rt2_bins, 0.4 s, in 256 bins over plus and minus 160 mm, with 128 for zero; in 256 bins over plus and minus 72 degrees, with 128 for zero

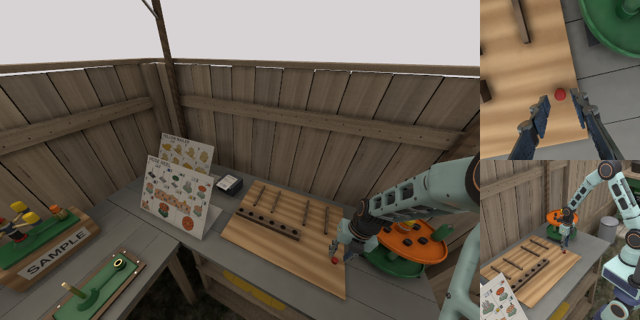R 469 83 70, 6 1 -100, 25 -97 0, 39. Base. Camera -11 191 728, 64 52 -57, 63 -77 0

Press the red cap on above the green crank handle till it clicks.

0 128 128 126 128 128 128 182 128 128 128
